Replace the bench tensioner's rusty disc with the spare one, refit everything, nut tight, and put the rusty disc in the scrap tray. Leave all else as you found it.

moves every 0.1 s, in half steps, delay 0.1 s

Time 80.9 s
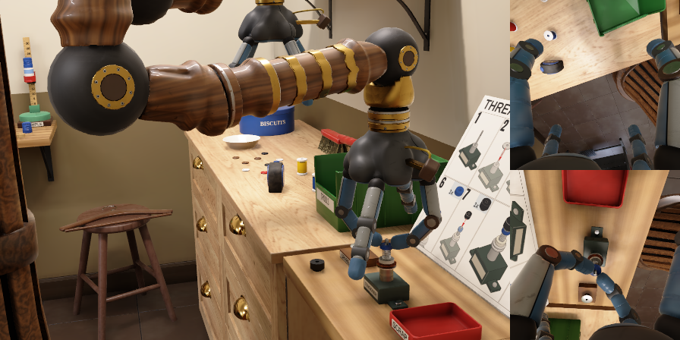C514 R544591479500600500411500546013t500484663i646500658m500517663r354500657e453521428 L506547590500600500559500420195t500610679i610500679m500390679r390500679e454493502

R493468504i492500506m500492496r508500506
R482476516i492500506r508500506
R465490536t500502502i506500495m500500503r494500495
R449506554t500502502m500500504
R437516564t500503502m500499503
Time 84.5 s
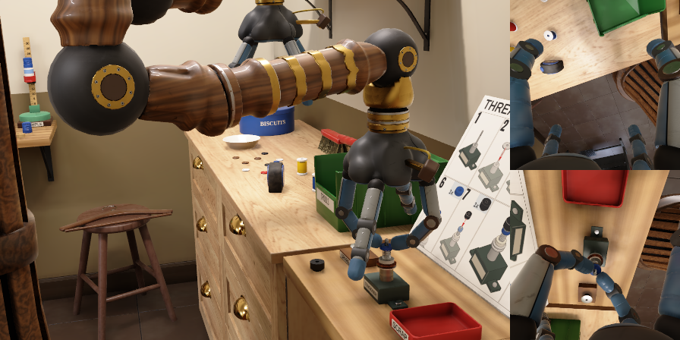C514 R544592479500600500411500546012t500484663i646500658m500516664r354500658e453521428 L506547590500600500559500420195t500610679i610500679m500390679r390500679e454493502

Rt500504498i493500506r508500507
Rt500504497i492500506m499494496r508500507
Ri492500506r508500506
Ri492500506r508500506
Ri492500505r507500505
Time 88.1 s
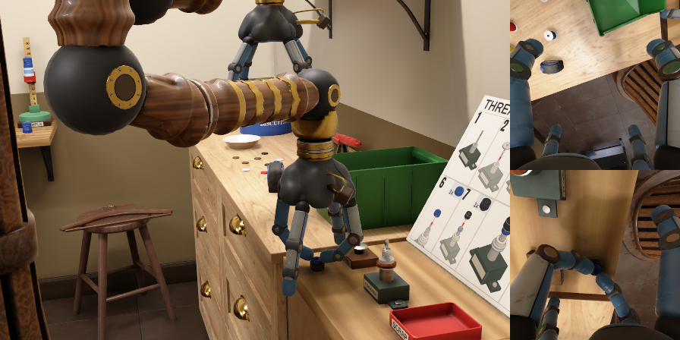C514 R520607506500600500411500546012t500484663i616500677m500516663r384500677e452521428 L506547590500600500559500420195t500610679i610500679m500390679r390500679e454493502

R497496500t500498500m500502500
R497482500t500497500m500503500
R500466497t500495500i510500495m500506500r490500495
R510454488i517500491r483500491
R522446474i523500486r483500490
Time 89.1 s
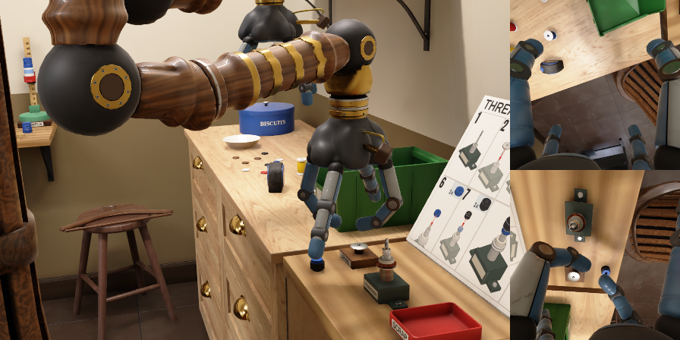C514 R535587489500600500411500546024t500478663i644500659m500522663r356500659e451521427 L506547590500600500559500420195t500610679i610500679m500390679r390500679e454493502

R551492444r498500498
R534508460i501500499r497500497
R518520478i502500498r497500497
R506532492r495500496
R499542499
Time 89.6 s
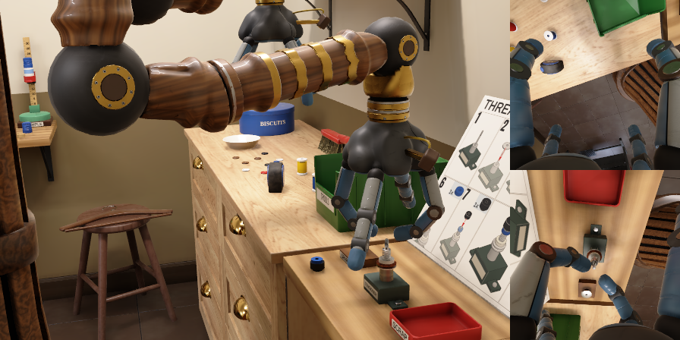C514 R544590479499600500411500546024t500478663i644500660m500522663r357500661e453521428 L506547590500600500559500420195t500610679i610500679m500390679r390500679e454493502

R499534501i503500497r496500496
R499522501r499500499
hold
hold
hold
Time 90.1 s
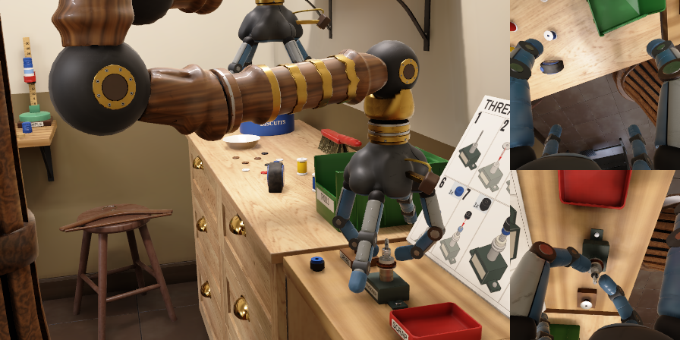C514 R544596479500600500411500546024t500478663i644500660m500522663r354500657e453521428 L506547590500600500559500420195t500610679i610500679m500390679r390500679e454493502

R496498501t500505500i502500498m500495500
hold
Rt500505500m500495500
Rt500505500i503500497m500494500
Rt500505500m500495500
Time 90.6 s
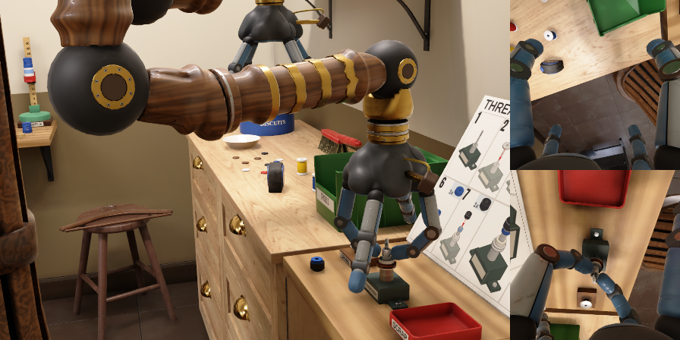C514 R544596479500600500411500546014t500484663i643500661m500517663r354500657e453521428 L506547590500600500559500420195t500610679i610500679m500390679r390500679e454493502

Rt500505500m500494499
Rt500501499m500497498r501500501
Rt500502497i501500499m500494495r505500504
Rt500503496i496500504m500493494r507500506
Rt500505497i492500506m500493495r508500506
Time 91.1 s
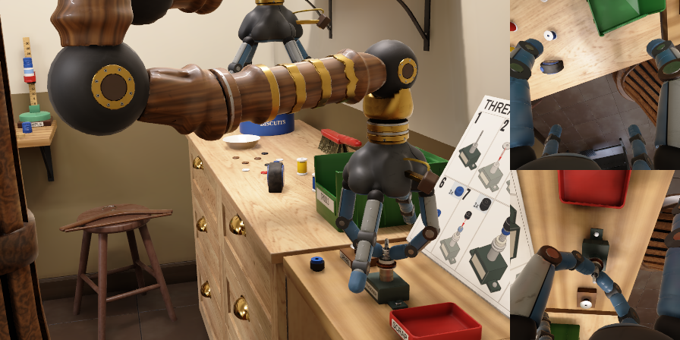C514 R544596479500600500411500546008t500486663i640500663m500514663r358500661e453521428 L506547590500600500559500420195t500610679i610500679m500390679r390500679e454493502

Ri492500506r508500506
R496494501i492500506r508500506
R496482501i492500505r508500505
R499468501r508500505
R497458500t500504497i497500502r508500505
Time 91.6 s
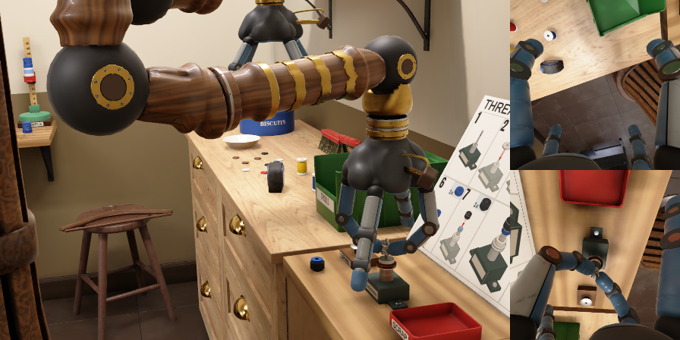C514 R544593479500600500411500546008t500487663i629500671m500514663r369500669e453521428 L506547590500600500559500420195t500610679i610500679m500390679r390500679e454493502

R496454501i495500503r508500505
R487468512r509500505
R472486529i497500501r508500504
R452502551i498500501r506500503
R436512569i498500501r505500502
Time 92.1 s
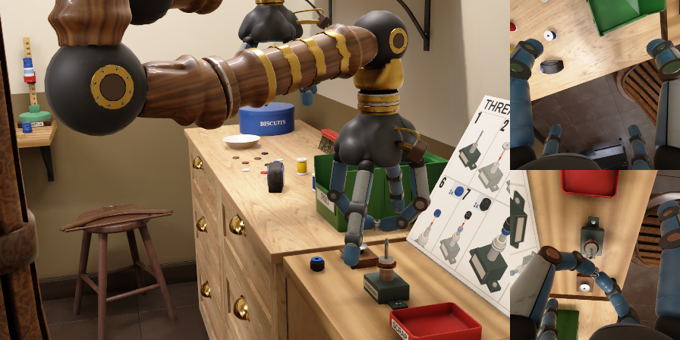C514 R540586484500600500411500546008t500487663i623500674m500514663r381500675e452521428 L506547590500600500559500420195t500610679i610500679m500390679r390500679e454493502

R428528576i496500502
R428542573
R437548564
R450548552i498500501m500494496
R469540532
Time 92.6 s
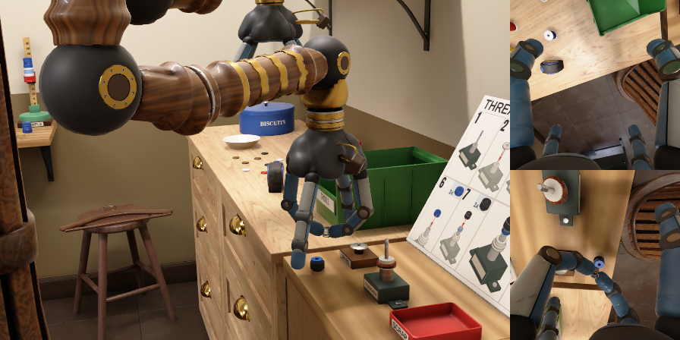C514 R522596503500600499411501546008t500487663i620500676m500514663r385500677e451521427 L506547590500600500559500420195t500610679i610500679m500390679r390500679e454493502

R487528512
R494514503
hold
hold
hold
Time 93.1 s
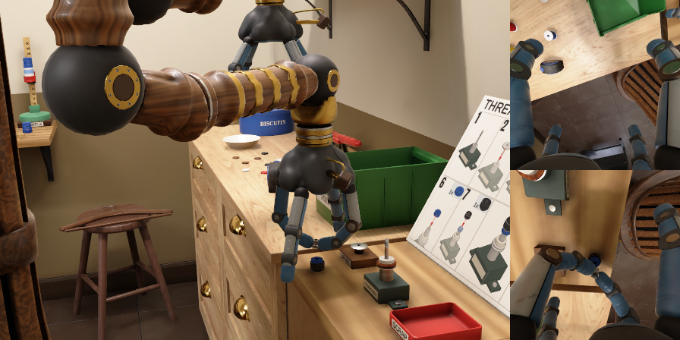C514 R520601506500600500411500546008t500487663i618500676m500514663r385500677e451521428 L506547590500600500559500420195t500610679i610500679m500390679r390500679e454493501

R500510500
R500520500
R499520499
R497514500
R497506500
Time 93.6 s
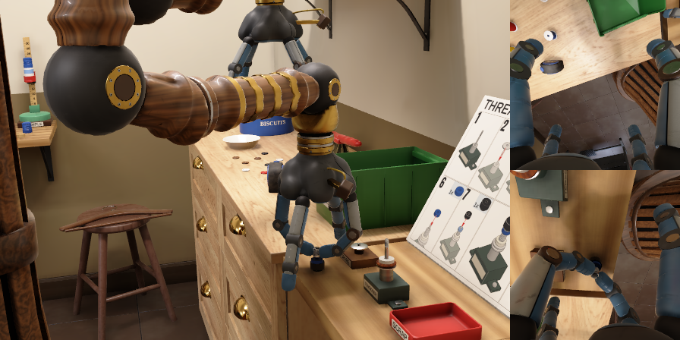C514 R520605505500600500411500546008t500487663i618500676m500514663r385500677e452521428 L506547590500600500559500420195t500610679i610500679m500390679r390500679e454493502

hold
hold
hold
R499500501t500502498m500497498
Rt500499500m500499500
Rm500501500
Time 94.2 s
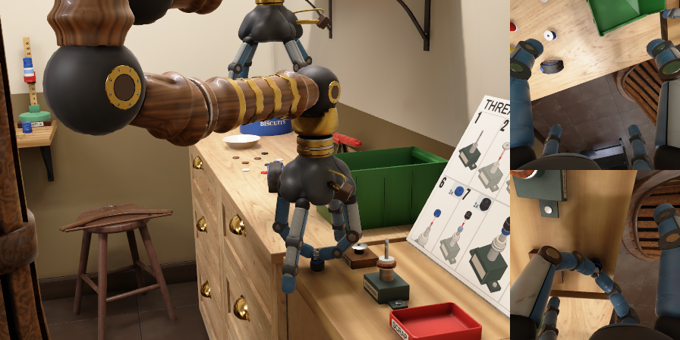C514 R520606506500600500411500546008t500487663i618500676m500514663r385500677e452521428 L506547590500600500559500420195t500610679i610500679m500390679r390500679e454493502

R497496500t500498500m500502500
R497482500t500498500m500503500
R500466497t500497500m500503500
R512454483t500492500i511500494m500508500r487500494
R525448468t500492500i517500490r483500491
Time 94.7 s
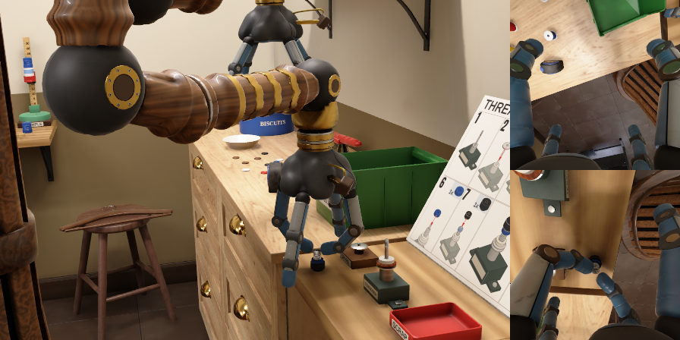C514 R520602505500600500411500546014t500483663i618500676m500517663r385500677e451521428 L506547590500600500559500420195t500610679i610500679m500390679r390500679e454493502

R541442453i520500487r480500488
R553440442i516500488m500503500r484500489
R562450434i511500491r486500490
R566466430i507500494r490500492
R557480435
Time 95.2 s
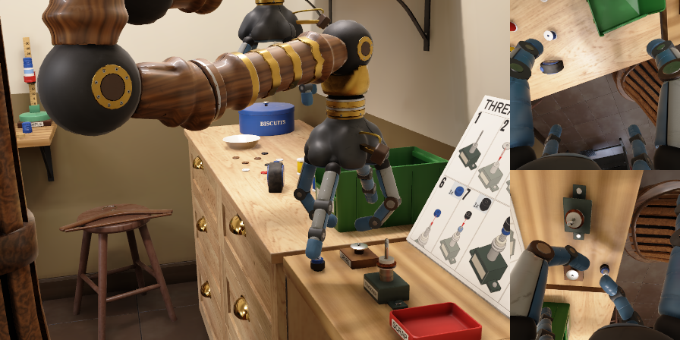C514 R533588492500600500411500546030t500475663i641500661m500525663r360500662e451521427 L506547590500600500559500420195t500610679i610500679m500390679r390500679e454493502

R546494446i502500498
R531512466
R515528483i501500499
R503540494
R499546499
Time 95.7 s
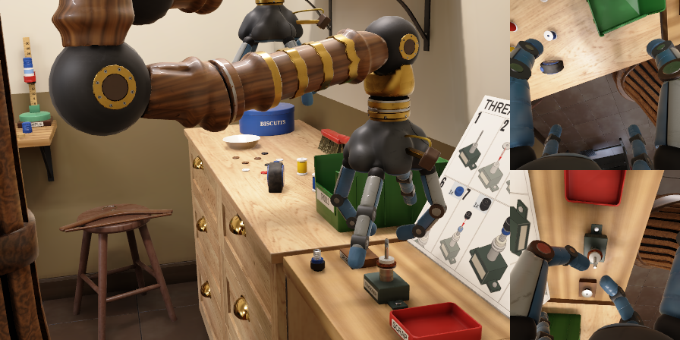C514 R544589479499600500411499546030t500475663i645500658m500525663r354500658e453521429 L506547590500600500559500420195t500610679i610500679m500390679r390500679e454493502

R497536500
R496522501
hold
hold
R497498500
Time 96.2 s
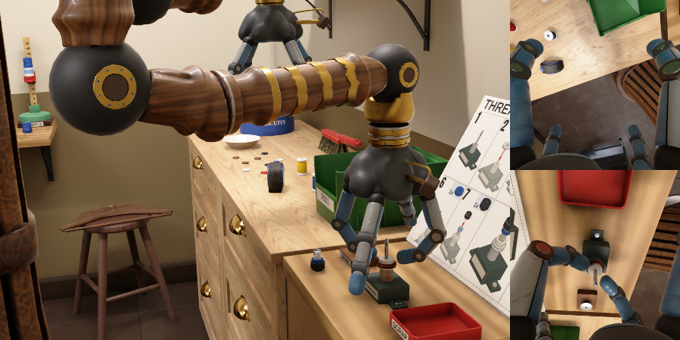C514 R544597479500600500411500546030t500475663i646500658m500525663r354500658e453521428 L506547590500600500559500420195t500610679i610500679m500390679r390500679e454493502

hold
Rt500503500m500497500
R499500501t500505500m500494500
Rt500505500
Rt500505500m500494500
R496498501t500505500m500494500
